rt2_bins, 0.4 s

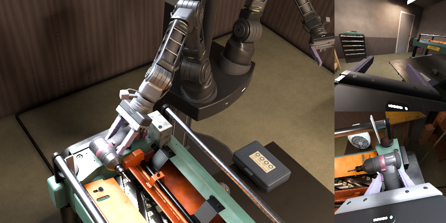R 157 -757 179, -13 -61 -78, -98 18 3, 54. L 456 275 127, 76 -63 -14, -65 -75 -15, 110. Camera 858 -1438 1269, -43 58 -69, 76 64 7

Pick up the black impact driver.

0 131 133 163 111 150 149 152 128 128 128 128 128 128 0
